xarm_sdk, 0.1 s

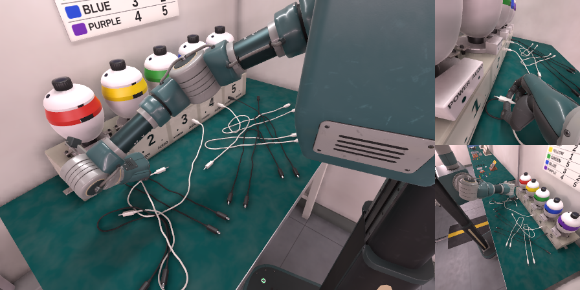R 543 0 35, 39 -26 -88, -38 -92 11, 0, tips 18 36 106, 18 56 109, 7 45 63, -10 43 56, -22 42 51. Base. Camera 92 348 538, 34 -70 -62, -91 -41 -3
arm.set_servo_cartesian([543.3, 0.1, 34.6, 172.9, -27.1, -19.2])
arm.set_gripper_position(0)
arm.move_thumb(17.8, 35.6, 106.0)
arm.move_index(18.5, 55.5, 108.7)
arm.move_middle(6.6, 44.9, 62.9)
arm.move_ring(-9.8, 43.0, 56.1)
arm.move_little(-21.9, 41.6, 51.2)
base.move(0.0, 0.0, 0.0)

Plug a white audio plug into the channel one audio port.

arm.set_servo_cartesian([546.7, -0.3, 33.1, 173.1, -27.4, -19.1])
arm.move_thumb(20.8, 58.6, 91.0)
arm.move_index(24.6, 32.5, 89.6)
arm.move_middle(6.6, 45.0, 63.0)
arm.move_ring(-9.9, 43.2, 56.0)
arm.move_little(-21.4, 41.1, 52.0)
base.move(0.1, 0.1, 0.0)
